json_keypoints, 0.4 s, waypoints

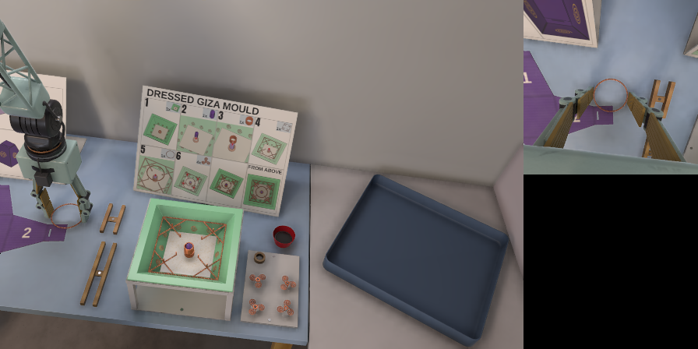R 685 -18 18, -1 -1 -100, 0 -100 1, 87. Camera -108 -509 1126, 68 -2 -73, 9 -99 10
{"arm": {"points": [685.7, -17.2, 138.1, 685.2, 35.6, 17.8, 684.7, -71.3, 18.5]}}

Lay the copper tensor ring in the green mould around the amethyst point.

{"arm": {"points": [686.0, -17.1, 143.2, 685.4, 34.0, 22.8, 684.9, -70.0, 23.5]}}
